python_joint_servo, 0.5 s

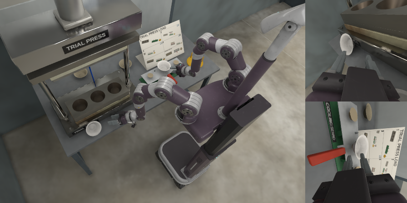R joints -12 46 50 91 0 -60 -90, 500 -95 952, 78 17 -60, 59 13 80, 26. L joints 34 69 53 64 21 -72 -27, 401 511 882, 52 75 -41, 61 -66 -45, 60. Torso joints 879. Base. Camera -241 709 2209, 40 -34 -85, -56 -82 7
right.servo_j([-0.210, 0.805, 0.876, 1.582, 0.000, -1.046, -1.570])
right.gripper.move(0.026)
left.servo_j([0.597, 1.199, 0.928, 1.117, 0.360, -1.250, -0.473])
left.gripper.move(0.060)
torso.move(0.879)
base.move(0.000, 0.000, 0.000)

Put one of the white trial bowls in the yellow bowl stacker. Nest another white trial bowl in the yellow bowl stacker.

left.servo_j([0.675, 1.347, 0.817, 0.967, 0.345, -1.163, -0.555])
